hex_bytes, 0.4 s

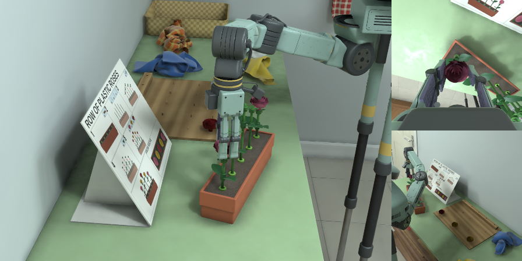R 84 616 1171, 0 100 0, -25 0 97, 46. Base. Camera 806, 1 44 90, 100 -3 0

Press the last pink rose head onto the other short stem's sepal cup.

80180485F800800800B11800800800
